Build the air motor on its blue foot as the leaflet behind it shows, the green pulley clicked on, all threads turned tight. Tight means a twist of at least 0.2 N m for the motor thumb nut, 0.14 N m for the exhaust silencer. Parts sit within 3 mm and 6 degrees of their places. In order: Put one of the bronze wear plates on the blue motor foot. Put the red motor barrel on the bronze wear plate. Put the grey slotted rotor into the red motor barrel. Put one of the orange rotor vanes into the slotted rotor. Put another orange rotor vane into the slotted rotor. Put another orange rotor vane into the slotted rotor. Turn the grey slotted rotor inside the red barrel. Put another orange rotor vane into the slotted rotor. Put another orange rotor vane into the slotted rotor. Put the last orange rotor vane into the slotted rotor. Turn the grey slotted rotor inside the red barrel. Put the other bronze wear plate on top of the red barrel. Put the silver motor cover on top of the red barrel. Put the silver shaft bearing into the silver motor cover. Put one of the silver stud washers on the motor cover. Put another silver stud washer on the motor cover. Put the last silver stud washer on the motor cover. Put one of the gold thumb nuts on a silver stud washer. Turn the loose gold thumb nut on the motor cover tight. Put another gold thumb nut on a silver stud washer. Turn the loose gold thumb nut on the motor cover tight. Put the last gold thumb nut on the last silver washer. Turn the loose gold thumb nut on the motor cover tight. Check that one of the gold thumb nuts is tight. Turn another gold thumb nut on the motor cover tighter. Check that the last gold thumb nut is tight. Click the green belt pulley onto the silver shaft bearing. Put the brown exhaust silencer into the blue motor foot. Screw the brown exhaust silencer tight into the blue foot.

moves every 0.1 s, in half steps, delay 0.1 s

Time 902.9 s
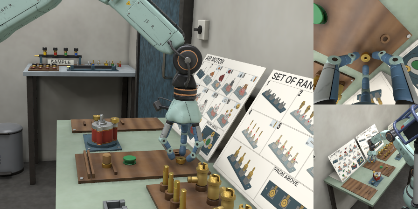C513 R521587482500600499594500533036t500474646i522513647m477513647e450475488

R500504500
hold
R500500500
Rt500506500i495497500m506497500
Rt500502500i498499499m502499499
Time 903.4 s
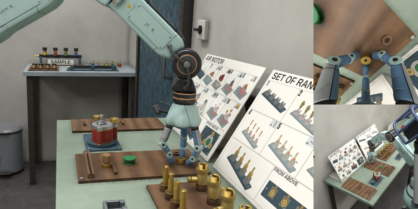C513 R520589482500600499594500533036t500474646i522513647m477513647e450476488

Rt500505498i493496497m508496497
Rt500505500i496498500m505497500
Rt500504501i498499501m503499501
Rt500498501i502501501m499501501
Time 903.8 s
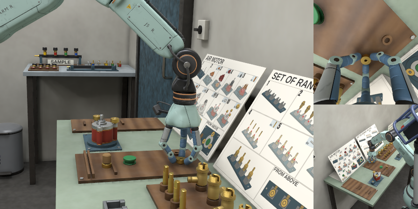C513 R520589482500600499594500533024t500480646i517510645m483510646e450476488

Rt500502498i495497497m505497497
Rt500508495i489494494m511493493
Rt500511494i485492492m515491491
Ri487493493
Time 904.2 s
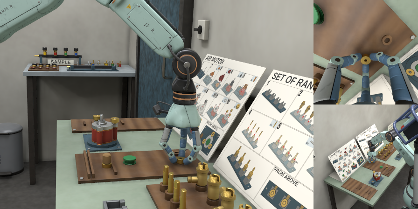C513 R520589482500600499594500533021t500481645i517509645m485509645e450476488

Rt500509496m513493493
hold
hold
R500484500
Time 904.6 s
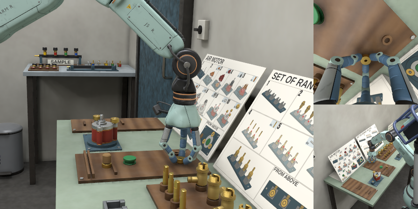C513 R520589482500600499594500533020t500482645i516509645m485508645e450476488

R497464502502496499500
R484440508502484499500
R469426514500470500500
R447430528498448501500
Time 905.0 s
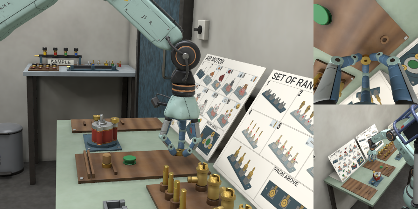C513 R519581483500600500592500538020t500482645i516509645m485508645e447471488

R425444539498428501500
R412462544501412502500
R409476546501402502500
R407488548499398503500
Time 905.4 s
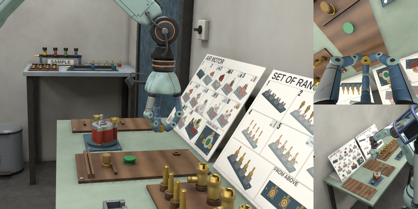C513 R504569490501600500562500579020t500482645i516509645m485508645e433456491

R405496549499398503500
R404500547501404502500
R403502548501412502500
R407502548501432502500
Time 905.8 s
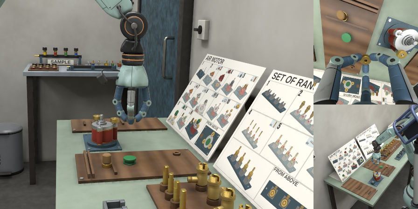C513 R483568500500600500490500600020t500482645i516509645m485508645e419446495

R414504543501448502500
R437508531500472500500
R459508521500488500500
R478506511
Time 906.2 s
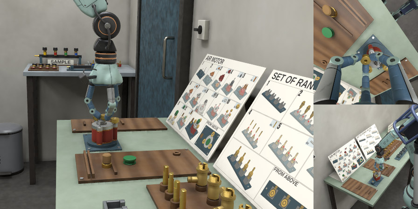C513 R465569509501600500453501588020t500482645i516509645m485508645e409441497

Ri488492493m513494493
hold
hold
R500502500
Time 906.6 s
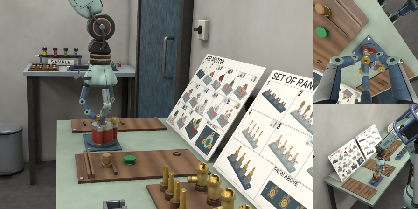C513 R463570511500600500451500587020t500482645i516509645m485509645e408441497

R499504498
R499508498
R500510500
R500510500
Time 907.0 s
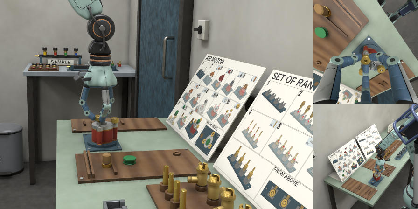C513 R462570510500600500452500587020t500482645i516509645m485509645e408441498

R500510500
R500510500
R500508500500506500500
R502506499500540500500
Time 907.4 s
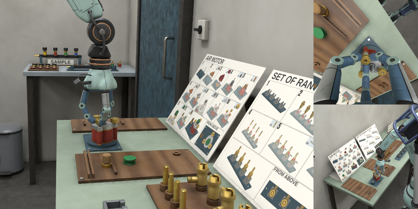C513 R462573510500600500452500587020t500482645i516509645m485509645e410442498

R502502499500574500500
R500502500500590500500i486494493m511493494
R500502500500592500500
R502502499501594502500
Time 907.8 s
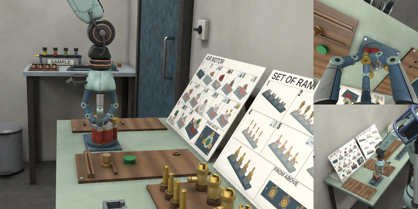C513 R463573510500600500495500600020t500482645i517508645m486509645e411442498

R502502499501588502500
R500502500500554500500
R500502500500520500500
R500502500500504500500
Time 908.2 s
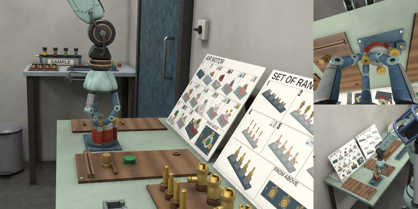C513 R463573510500600500550500587020t500482645i516509645m486509645e411442498

hold
hold
Rt500507497i490495495m509494496
Rt500502499i496498499m503498499
Rt500499500i501501500m499501500
Rt500498500i502501500m498501500
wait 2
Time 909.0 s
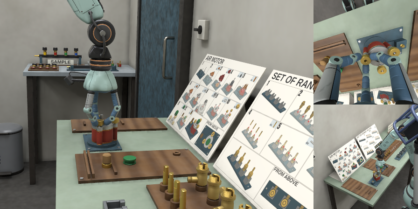C513 R463573510500600500552500586024t500479645i518510645m484510645e411442498

R500498500500494500500
R500490500500462500500
R499482498500426500500i499500500
R499482498500410500500
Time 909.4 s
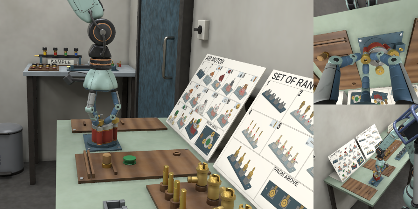C513 R463572510500600500533500594025t500479645i519510645m483510645e410442498

R500486500500410500500
R500488500500408500500t500498501i501501501m498501501
R500490500500414500500i502502501m497502501
R500492500500446500500t500497501i503502501m497502501
